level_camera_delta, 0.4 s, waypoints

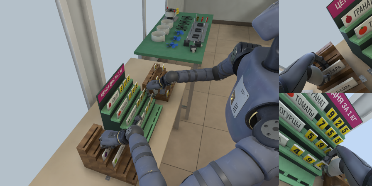R 43 806 922, -4 99 16, -92 -10 38, 1, tips 15 38 124, 24 53 126, 7 54 125, -10 43 56, -22 42 51. L -177 776 541, -22 97 9, 91 24 -35, 19, tips 15 -30 125, 23 -63 126, 7 -63 125, -10 -40 66, -22 -39 59. Base. Camera 1729, -3 64 76, 100 4 0

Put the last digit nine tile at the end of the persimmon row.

R499510500500501500499t502520491i498489496m499491495r500500500l501499500 L500499500499500501501t500500499i500500500m500500500r500500500l500500500 B500500500
